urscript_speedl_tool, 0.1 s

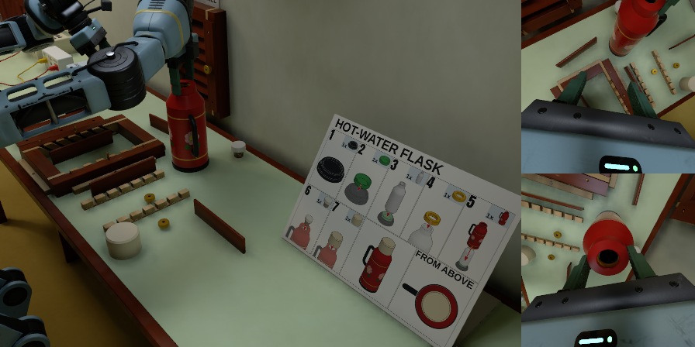R -200 504 1193, 0 100 0, 35 0 94, 62. L -386 475 1241, 51 86 0, 1 0 -100, 70. Base. Camera 740, 0 54 84, 100 0 0

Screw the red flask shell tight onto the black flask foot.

speedl(in_tool([-0.001, -0.002, 0.009, -0.01, 0.00, 0.34]), a=5) # right
rq_move(145) # right
speedl(in_tool([0.000, 0.000, 0.000, 0.00, 0.00, 0.00]), a=5) # left
rq_move(93) # left
set_base([0.000, 0.000, 0.00])
